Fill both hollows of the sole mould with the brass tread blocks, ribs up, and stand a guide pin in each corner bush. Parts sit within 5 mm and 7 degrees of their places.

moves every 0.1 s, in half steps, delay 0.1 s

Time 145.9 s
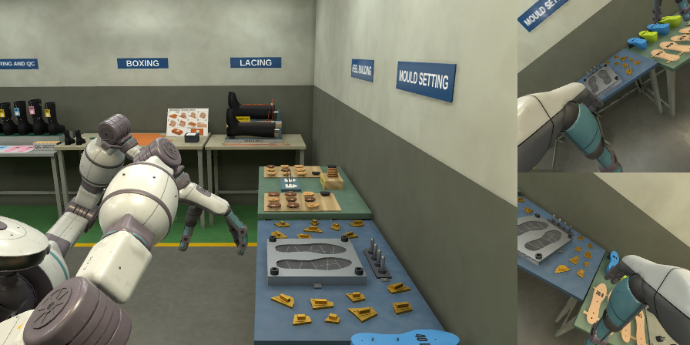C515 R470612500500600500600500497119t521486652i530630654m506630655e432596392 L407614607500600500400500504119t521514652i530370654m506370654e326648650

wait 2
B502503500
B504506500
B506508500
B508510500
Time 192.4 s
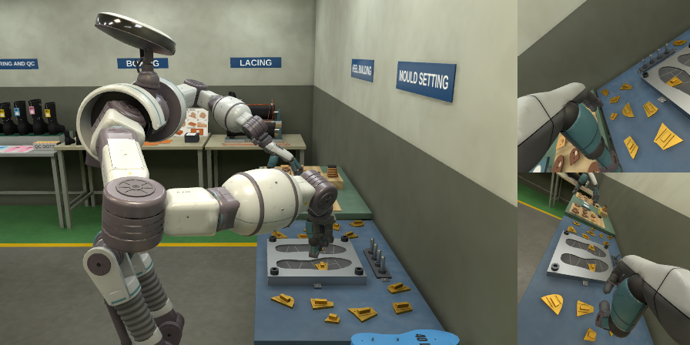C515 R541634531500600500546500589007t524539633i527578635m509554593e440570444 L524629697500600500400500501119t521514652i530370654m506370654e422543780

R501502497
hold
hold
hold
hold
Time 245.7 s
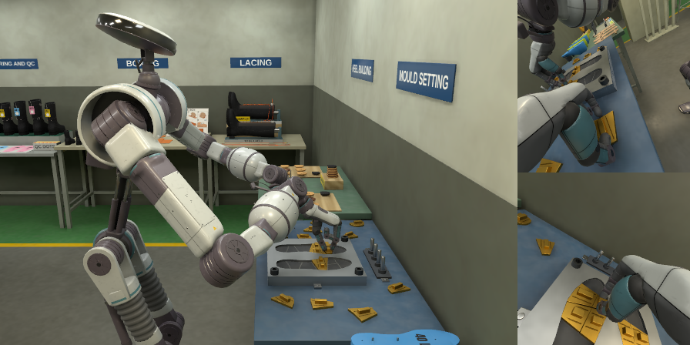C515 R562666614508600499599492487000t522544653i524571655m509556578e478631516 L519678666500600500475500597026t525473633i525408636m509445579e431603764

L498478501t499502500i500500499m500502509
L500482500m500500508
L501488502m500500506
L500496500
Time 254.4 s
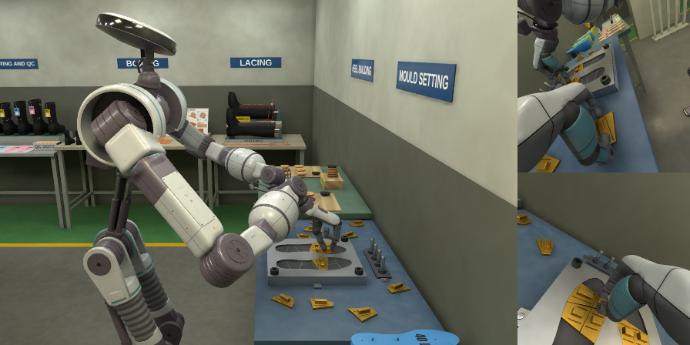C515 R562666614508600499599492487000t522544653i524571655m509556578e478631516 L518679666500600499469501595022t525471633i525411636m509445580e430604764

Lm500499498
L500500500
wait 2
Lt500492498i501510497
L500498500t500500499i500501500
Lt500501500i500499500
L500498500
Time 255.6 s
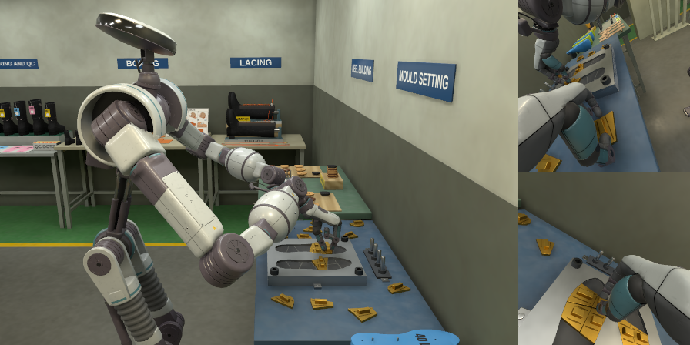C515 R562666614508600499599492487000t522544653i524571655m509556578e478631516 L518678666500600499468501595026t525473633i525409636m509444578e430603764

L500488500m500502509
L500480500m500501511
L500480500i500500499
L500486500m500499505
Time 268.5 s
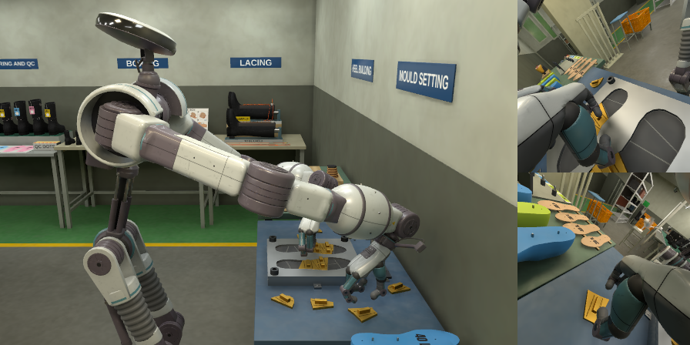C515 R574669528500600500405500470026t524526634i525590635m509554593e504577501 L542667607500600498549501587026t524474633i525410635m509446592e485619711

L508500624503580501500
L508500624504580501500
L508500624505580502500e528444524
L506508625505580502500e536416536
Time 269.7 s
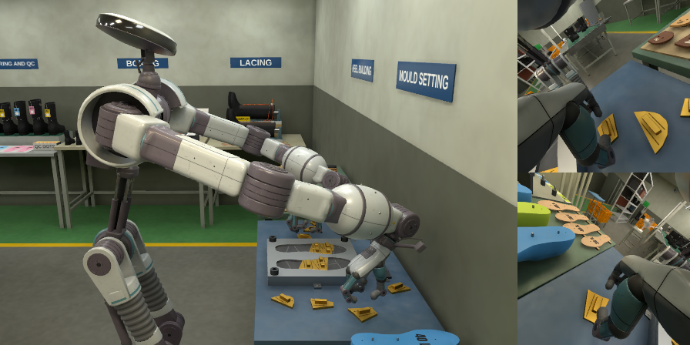C515 R574669528500600500405500470026t524526634i525590635m509554593e504577501 L545674660500600500599500489026t524474633i525410635m509446593e495590726

hold
L501502502
L499504503500502500500t500497499i500503499m500500499
L497508503500504500500t500498500i500502500m499500500
L499510503t500496499i500504499m500500499
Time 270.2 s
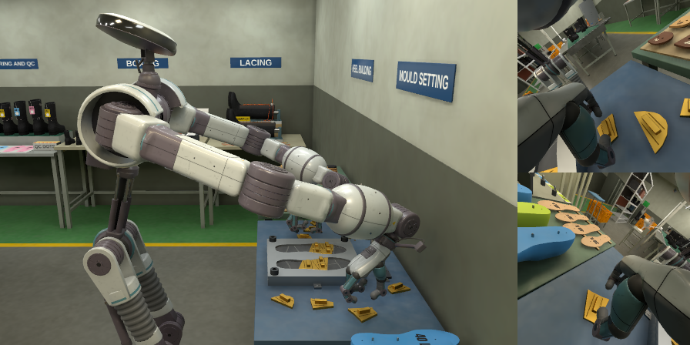C515 R574669528500600500405500470026t524526634i525590635m509554593e504577501 L545675660500600500599500488025t524474633i525410635m509446593e495591726

L500510500t500499500i500499500m500500501
L500510500i500499500
L500510500
L500510500t500501500
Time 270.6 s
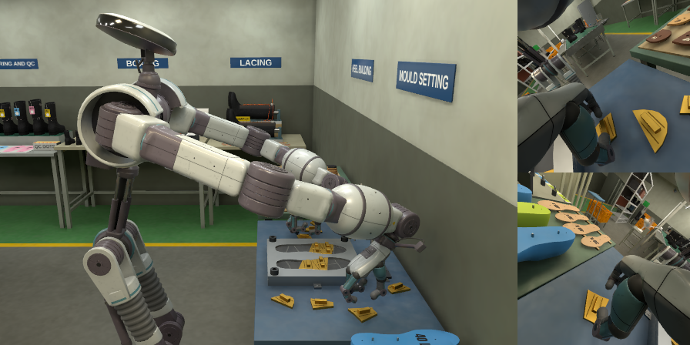C515 R574669528500600500405500470026t524526634i525590635m509554593e504577501 L544677660500600500599500487022t524471633i525412635m508446593e495592725

L500510500
L500510500
L500508500
hold
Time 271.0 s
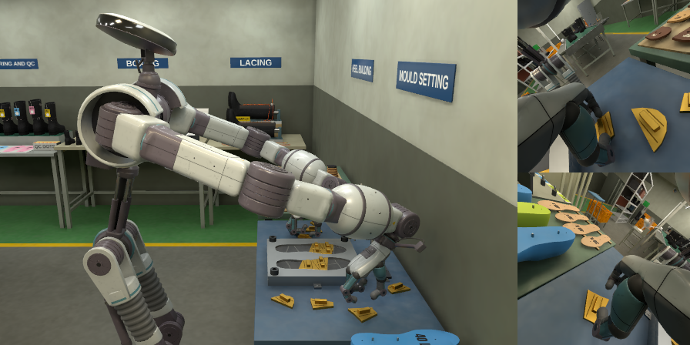C515 R574669528500600500405500470026t524526634i525590635m509554593e504577501 L544679660500600500599500487023t524472633i525411635m508446593e495593724

Lt500498501i500502501
Lt500495501i500504501
L502504499
Lt500501500i500504501
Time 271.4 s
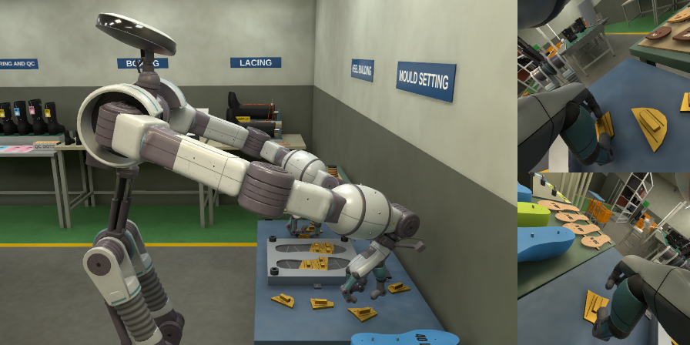C515 R574669528500600500405500470026t524526634i525590635m509554593e504577501 L545679660500600501599500487019t524469634i525415635m508446593e495593724

Li500504500
Lt500497498i500503499m500500499
Lt501489496i501508497m500500496
Lt501483494i502513494
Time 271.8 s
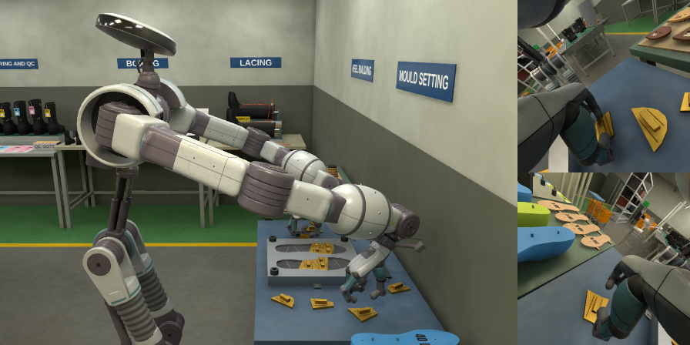C515 R574669528500600500405500470026t524526634i525590635m509554593e504577501 L544679660500600501599500487017t524469633i526417634m508446592e495593724

Li502514495m500500496
Lt502483495i503515495m500500496
Lm500500496
Li503516494m500500496
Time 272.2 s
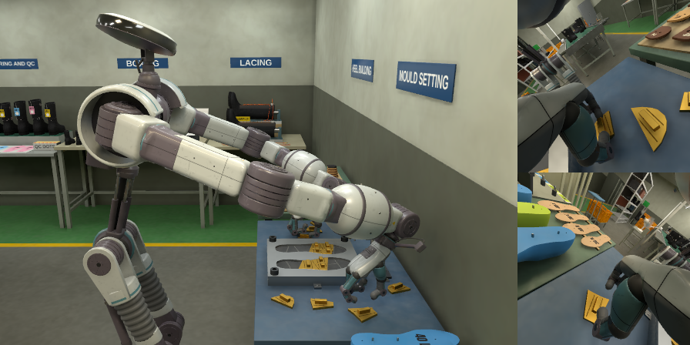C515 R574669528500600500405500470026t524526634i525590635m509554593e504577501 L545679660500600500599500487016t525468633i526417634m508445586e495593724

Lm500500496
R501506502500498500500 L501500502
R501522502 L500494500m500500496
R500534500 L502480493500496500500
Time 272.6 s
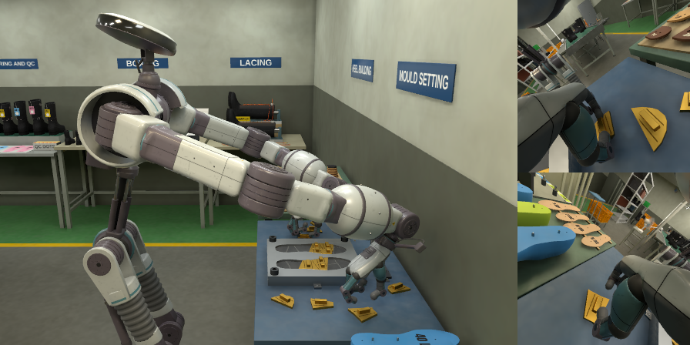C515 R574671528500600500405500469026t524526634i525590635m509554593e504578501 L545679660500600500599500487016t525468633i526417635m508445582e495593724

R502524499 L507452476500486500500
L512432455500472500500t501484493m500499498
L518434430500454500500e515488482
L519452410499442503500e518498472
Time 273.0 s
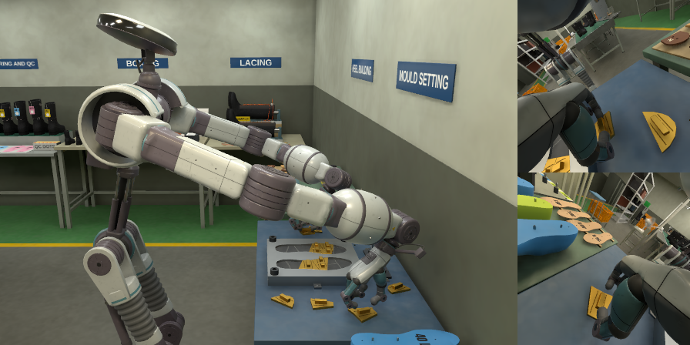C515 R574673528500600500405500469026t524526634i525590635m509554593e504579503 L547667651500600501600500507016t524468633i526417635m508445579e497590723

L524474400499436503500e514512467
L526492400498432501500e508522469
L525500398498432501500e505524473
L526500400497432499500e502522476
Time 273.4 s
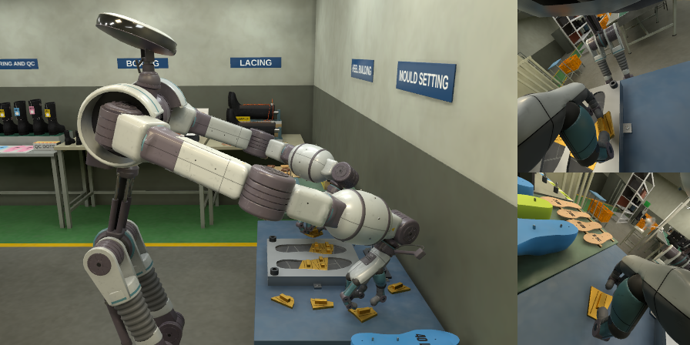C515 R574674528500600500405500469026t524526634i525590635m509554593e504579503 L552664630498600501585501553016t524468633i526417635m508444579e500593716

L523500398497432499500e499522479
L525498398496432499500e498520484
L525502396496432499500e500520483
L525502398497432497500
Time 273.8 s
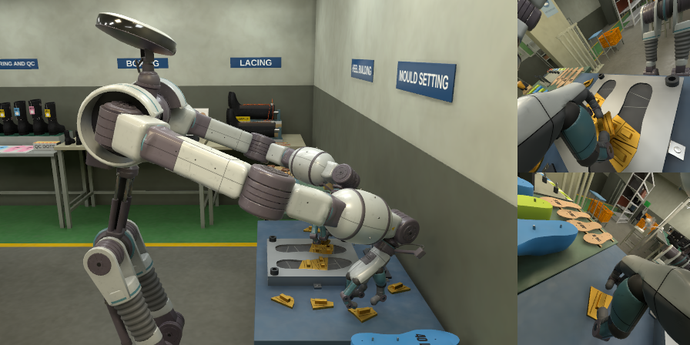C515 R574674528500600500405500469026t524526634i525590635m509554593e504580503 L557664609497600500549501587016t524468633i526417635m508444579e501597710

L526498400497434497500
L522500407497440497500
L515504429497452497500
L510510452497468497500e500506489
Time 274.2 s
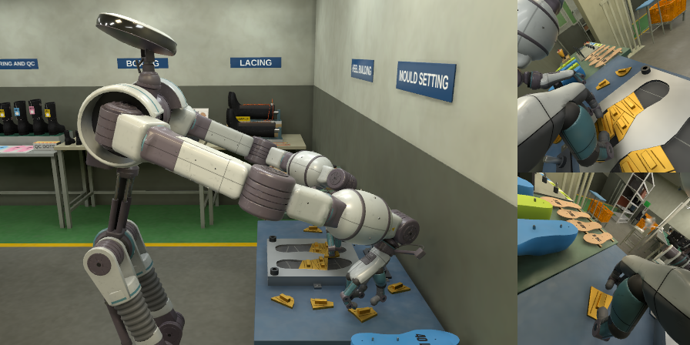C515 R574674528500600500405500469026t524526634i525590635m509554593e504580503 L562664590498600499509501600016t524468633i526417635m508444579e502600705

L505516477497484497500
L502520493
R498502501 L498514501499498498500
L500504500
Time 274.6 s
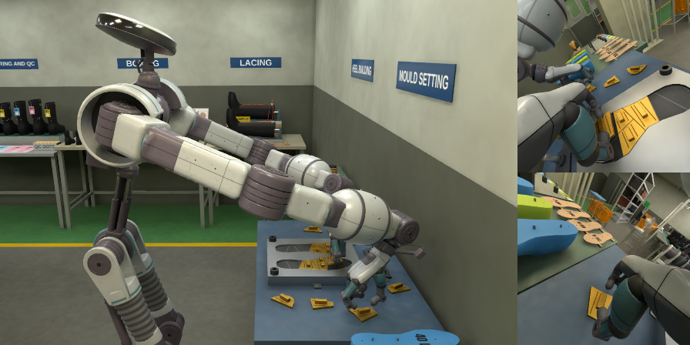C515 R574674528500600500405500469026t524526634i525590635m509554593e504580503 L563667587499600498501502600016t524468633i526417635m508444579e501602704

hold
hold
Lt502484494i502516492
hold
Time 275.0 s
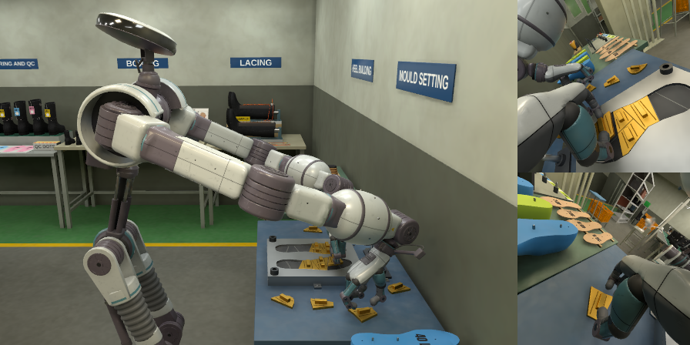C515 R574674528500600500405500469026t524526634i525590635m509554593e504579503 L563667586500600498501502600016t524468633i526417635m508444579e501602704

hold
L502502499496500495500
L504506499495500493500
L503510501
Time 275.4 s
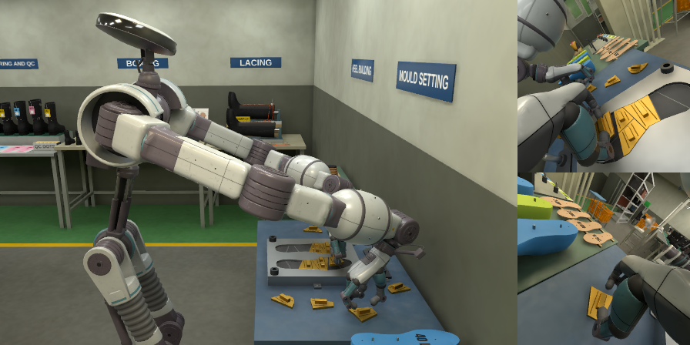C515 R574674528500600500405500469026t524526634i525590635m509554593e504579503 L563668586502600496501504600016t525468633i526417635m508444579e500603705

L501510502499500498500
L500512500
L500510500
L500508500
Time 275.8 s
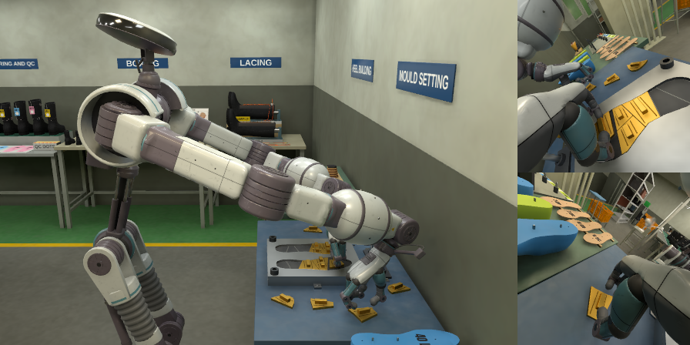C515 R574674528500600500405500469026t524526634i525590635m509554593e504579503 L564671586503600495501504600016t525468633i526417635m508444579e500604705

L497504499
L494502496
L492500494
L491498493
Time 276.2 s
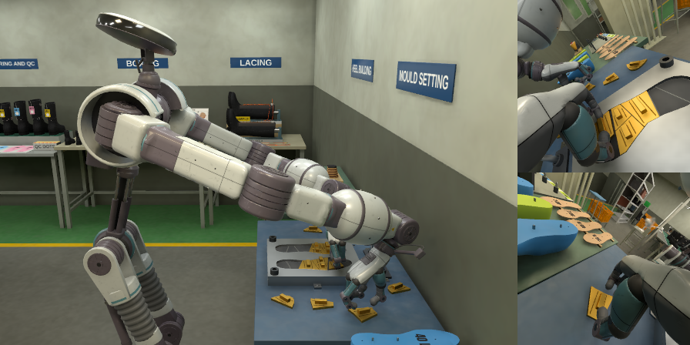C515 R574674528500600500405500469026t524526634i525590635m509554593e504579503 L563671586503600495501504600016t525468633i526417635m508444579e500604705

L491498493
L494502496
L497506499
L500506500
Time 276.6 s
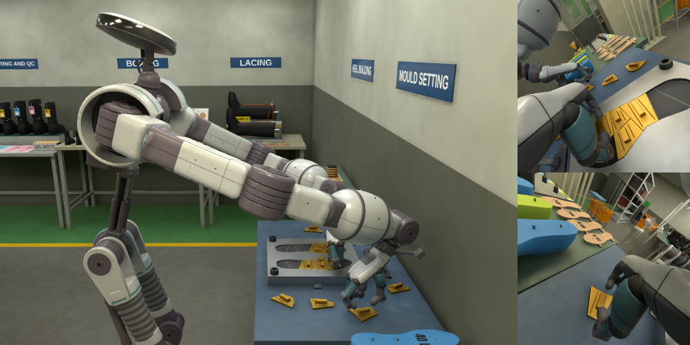C515 R574674528500600500405500469026t524526634i525590635m509554593e504579503 L562672585503600495501504600016t524468633i526417635m508444579e499605705

L500502500
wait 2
Rt500501499
R502504499499500498500t500504499i500497500m500500499
R503508497t500502499i500498500m499500500
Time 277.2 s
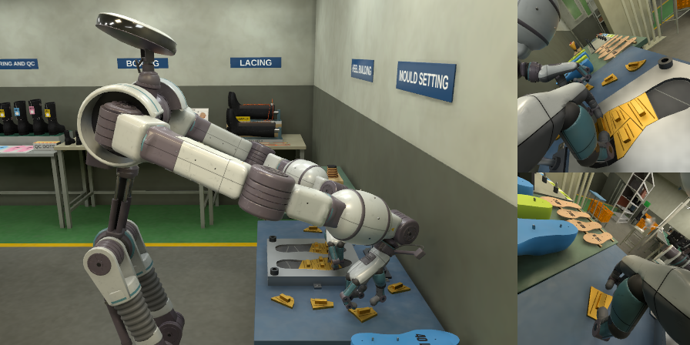C515 R574674528500600500405500469026t524526633i525590635m509554593e504580503 L562672585503600496501504600016t524468633i526417635m508444579e499605704

R503510497t500504499i500497499m500500499
R502510499t500499500i500501500m500500501
R500510500
R500510500i500501501
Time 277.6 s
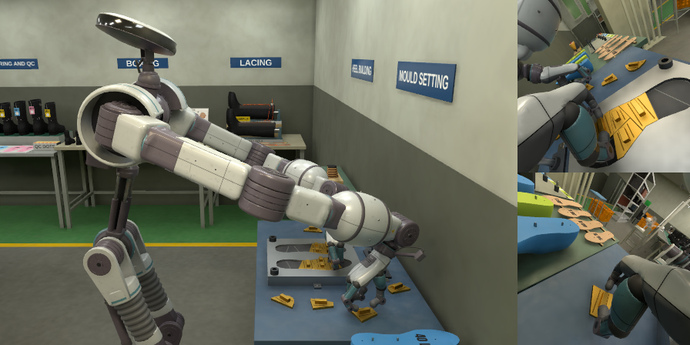C515 R575676528500600500405500469022t524529633i525588635m509554593e504581504 L562672585503600496501504600016t524468633i526417635m508444579e499605704

R500510500
R500510500
hold
hold
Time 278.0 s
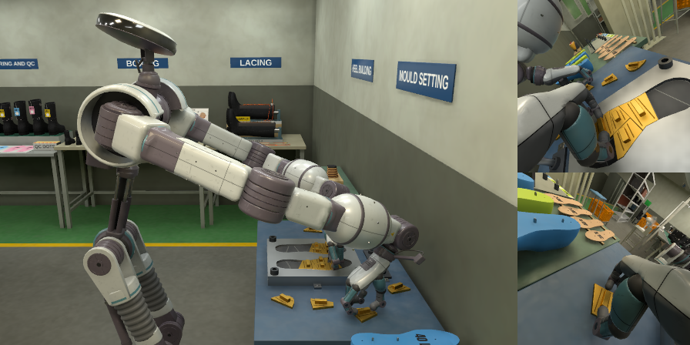C515 R574678528500600500405500469024t524528633i525589635m509554593e504582504 L562672585503600496501504600016t524468633i526417635m508444579e499605704

Rt500502500i500498500
Rt500504500i500495500
hold
Rt500504500i500495500
Rt500499500i500499500
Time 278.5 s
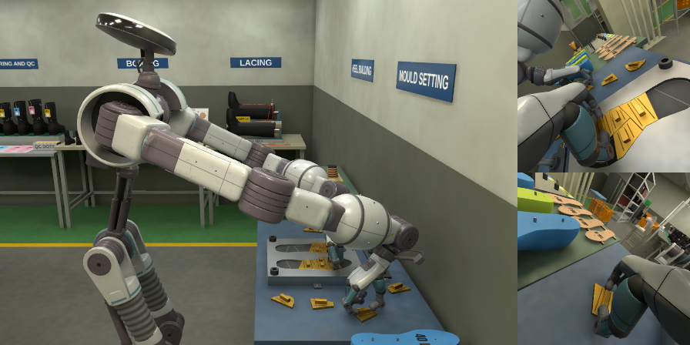C515 R574678528501600500405500469018t524531633i525584635m509554593e504582504 L562672585503600496501504600016t524468633i526417635m508444579e499605704

Rt501505498i501494497m500500497
Rt501512496i502488495m500499496
Rt502516495i503485494m500499496
Rm500500496
Rt502516495i503483494m500500496
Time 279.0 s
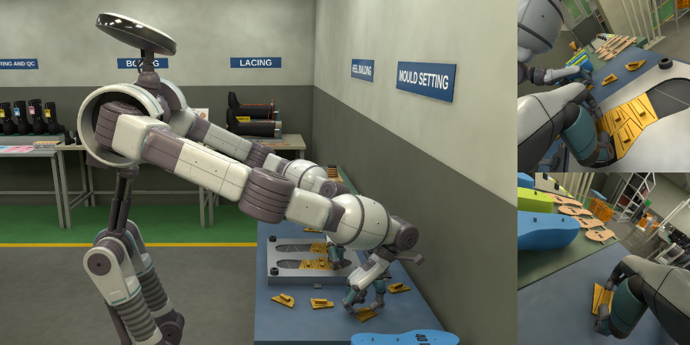C515 R575678528501600500405500469016t524532633i526583635m509554589e504582504 L562672585503600496501504600016t524468633i526417635m508444579e499605704

Rm500500496
Rt501516494i502483493m500500496
Rm500500496
Lt501490497i502511495
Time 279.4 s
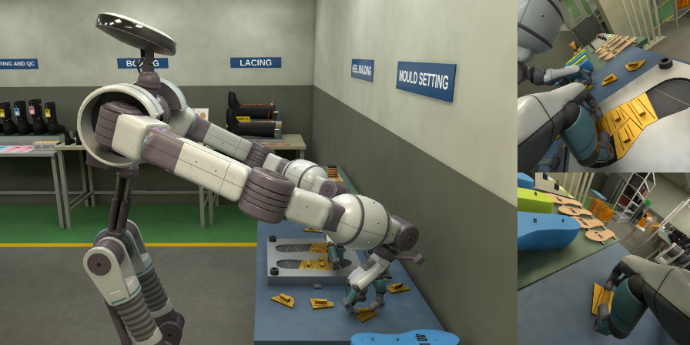C515 R575678528501600500405500469016t525532633i526583635m509554584e504582504 L562672585503600496501504600016t524468633i526417635m508444579e499605704

Rm500500496 Lt500498499i500503499
L499500498t500501500i500499500
hold
Rm500502499 L500498500t500502500
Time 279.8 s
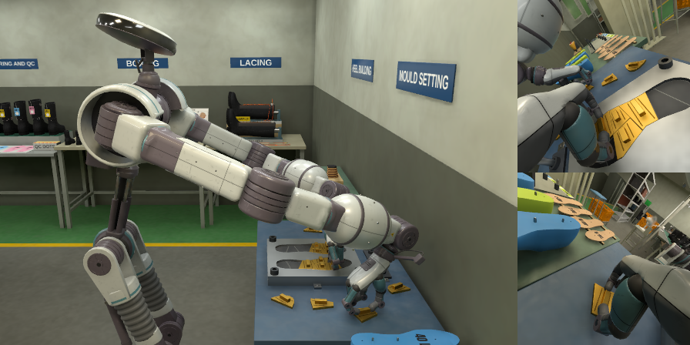C515 R575678528501600500405500469016t525532633i526583635m509554579e504582504 L562672585503600496501504600018t524469633i525415635m508444579e499605704

Li500499500
R500500500 L500498500t500504500i499497500
R499492504500502500500 L500494500t500506500i499494499m500501505
R495478517498508501500 L501488502m500500507
R488450543499524503500 L499478504500498500500t500501500m500500507
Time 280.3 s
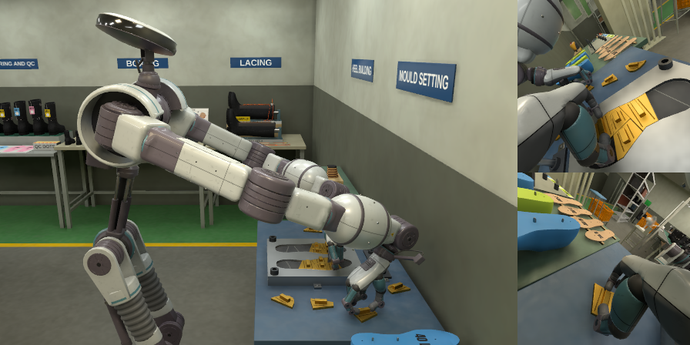C515 R574677528500600500404500470017t524532633i526583635m509556579e504581504 L562671585503600495501504600026t524474633i525411635m508445581e500605705

R478432569499540503500e501480491 L500474517500492500500m500500508
R469434598497554503500e500488494 L497480546500480500500i500500501m500500506
R460452616498566507500e497504497 L494492579501464502500m500501505e467484582
R456476626501570508500e493522498 L491502612501450502500
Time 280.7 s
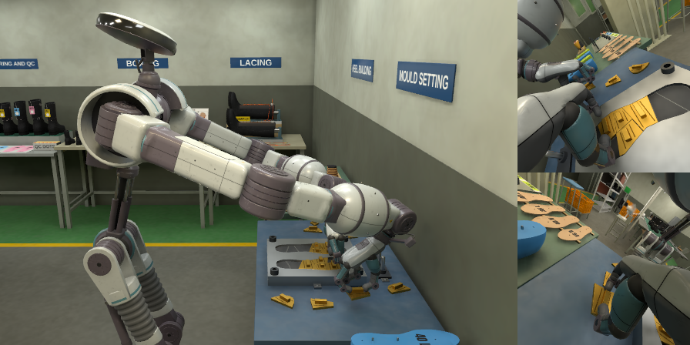C515 R569665545499600498400499502017t524532633i526583635m509556579e504579502 L562667591504600496491504600027t524474633i525409635m508445591e496602715

R458490627501572508500e487528494 L494498632500440500500m500500502
R457496625503572508500e483530489 L494498638501436502500
R457502624503572508500e479534482 L489502637501436502500
R459498623504572505500e474532475 L491500637501436502500
